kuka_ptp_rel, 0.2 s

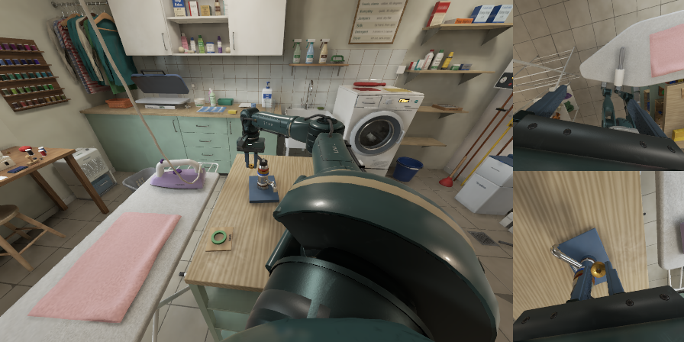R joints 93 75 -96 62 -88 88 -127, 433 -612 177, -1 0 -100, 92 40 -1, 24. L joints -24 136 38 89 131 -94 25, 436 321 427, 0 0 -100, 0 -100 0, 110. Torso joints 478. Base. Head -58 33. Camera 76 -76 566, 44 -71 -55, -85 -53 0

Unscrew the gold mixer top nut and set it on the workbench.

R: PTP_REL {A1 -1.83, A2 -1.49, A3 -4.78, A4 3.17, A5 2.31, A6 -6.56, A7 21.02}
R: GRIP(14.0)
L: PTP_REL {A1 -0.04, A2 -0.01, A3 0.00, A4 0.07, A5 -0.03, A6 0.08, A7 0.04}
